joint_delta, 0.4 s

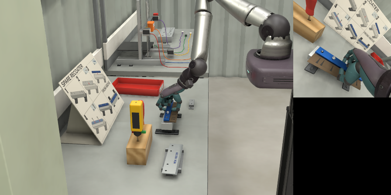R joints 36 69 39 124 22 -48 -53, 474 27 59, 4 0 -100, 100 -1 4, 10, tips 17 29 106, 18 64 107, 6 44 68, -10 40 60, -21 40 55. Torso joints 864. Base. Camera 330 1484 752, 15 -91 -39, -99 -15 -3

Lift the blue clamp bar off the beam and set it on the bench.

R504461509509535535495490t501510497i502491496m501500496r500500497l500500498 B500500500
